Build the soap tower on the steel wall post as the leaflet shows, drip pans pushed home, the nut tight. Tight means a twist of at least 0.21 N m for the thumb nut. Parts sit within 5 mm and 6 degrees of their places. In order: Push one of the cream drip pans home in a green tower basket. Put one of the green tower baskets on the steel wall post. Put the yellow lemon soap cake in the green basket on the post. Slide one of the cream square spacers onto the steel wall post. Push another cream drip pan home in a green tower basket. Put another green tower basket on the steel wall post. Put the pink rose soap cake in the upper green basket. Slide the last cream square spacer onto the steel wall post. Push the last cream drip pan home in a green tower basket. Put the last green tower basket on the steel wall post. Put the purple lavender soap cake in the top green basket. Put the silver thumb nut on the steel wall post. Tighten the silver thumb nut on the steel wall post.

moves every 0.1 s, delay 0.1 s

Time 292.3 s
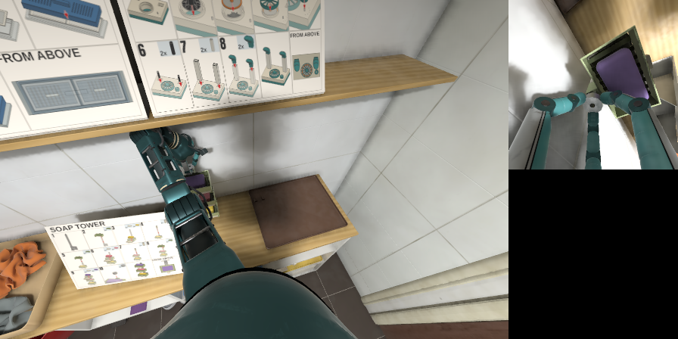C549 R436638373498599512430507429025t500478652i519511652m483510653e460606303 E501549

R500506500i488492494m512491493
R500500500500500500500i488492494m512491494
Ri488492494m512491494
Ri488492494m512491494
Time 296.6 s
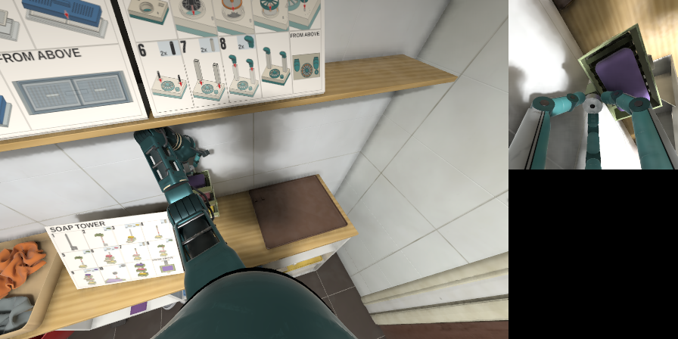C549 R436640373495599510431504428029t500477652i520511652m480511653e461607304 E501549

Rt500495500i504502500m495503499
Rt500497501i504502500m494503499
Rt500498501m496502500
hold
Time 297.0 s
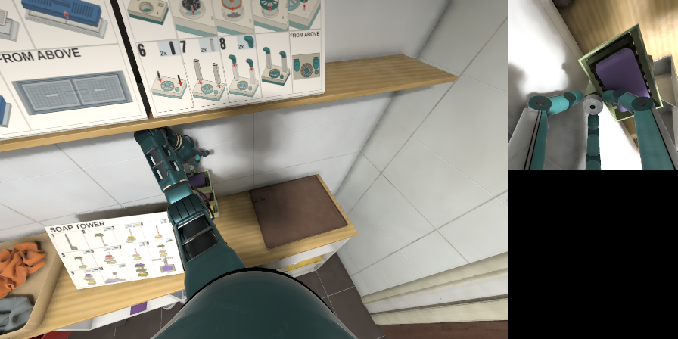C549 R436640373495599510431504428038t500472652i523513652m476514652e461607304 E501549

R500499500
R500496499i502501501
R501493498t500496500i505503501m498501500
R502489493500500498500t500491500i508505500m493504500
R506487487501500496500t500486500i512507500m488507500
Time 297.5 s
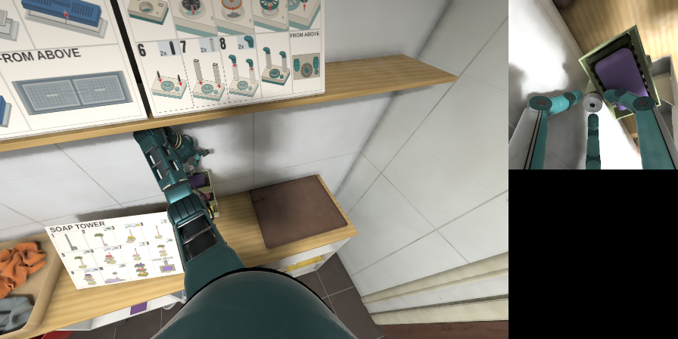C549 R437639373495599510431504428041t500471653i525515653m475515653e461607304 E501549

R514489481501501494500t500483500i514508500m485509500
R522493479499501492500t500482500i516509500m484509500
R526495485496501493500t500482500i516509500m484509500
R526497494493500495500t500483500i516509500m484509500
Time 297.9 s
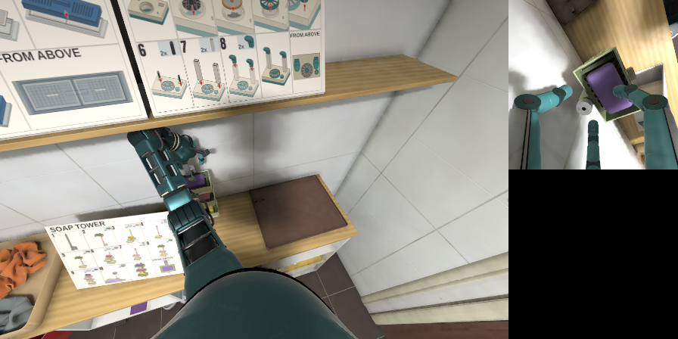C549 R442634366503599510431510429077t500452653i540523653m459523653e461611301 E501549

R519498500493500497500t500483499i516509499m484509499
R510499501t500483499i516509499m484509499
R503500501498500499500t500484500i516509499m484509499
Rt500489501i513508500m487507500
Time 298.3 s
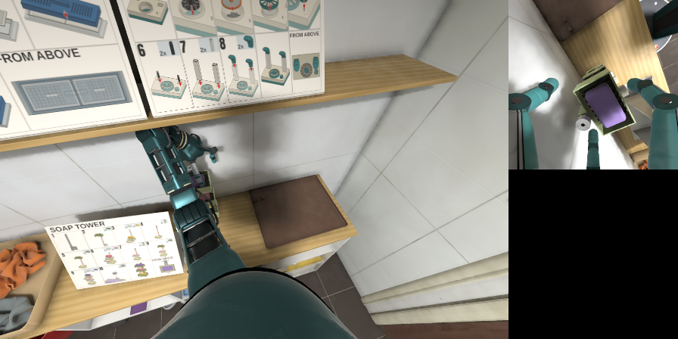C549 R450633364508600503431507428122t500430652i560535653m440535653e464611302 E501549

R500499500500500500500t500494501
Rt500494499
Rt500497499
R500501500
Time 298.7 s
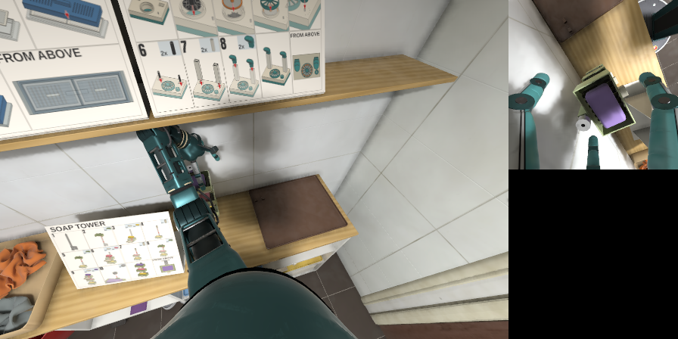C549 R451633365508600502431507428148t500417653i573542652m427542653e464611303 E501549

hold
hold
hold
hold
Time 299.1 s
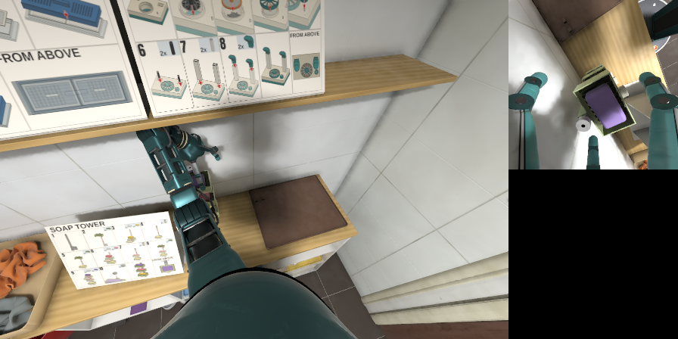C549 R450633364508600502431507428148t500416652i573542653m427542653e464611303 E501549

R500501500
hold
hold
R500501500
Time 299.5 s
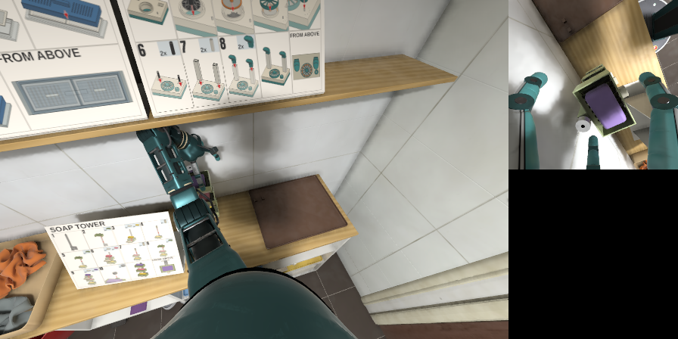C549 R450634364508600502431507428148t500416652i573542653m427542653e464611303 E501549

R500504500
R500508500
R501512500
R502511501
